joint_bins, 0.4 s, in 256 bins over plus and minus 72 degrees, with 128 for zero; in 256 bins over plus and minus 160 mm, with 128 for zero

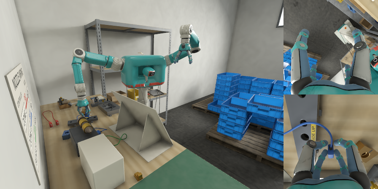R joints 52 110 -103 109 97 -38 -145, 224 -597 40, 0 0 -100, -86 51 0, 26, tips 0 -19 123, 20 0 124, 0 20 124, -20 0 123. L joints 108 44 -67 78 -69 108 -28, 466 130 433, 0 0 -100, 0 -100 0, 126, tips 0 73 123, 73 0 123, 0 -73 123, -73 0 123. Torso joints 533. Base. Camera 1299 -544 510, -88 36 -30, 38 92 -1

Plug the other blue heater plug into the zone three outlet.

129 131 130 129 129 125 127 48 128 128 128 128 128 128 128 128 128 128 128 128 128 128 128 128 128 128 128 255 128 128 128 128 128 128 128 128 128 128 128 128 128 128 128 128
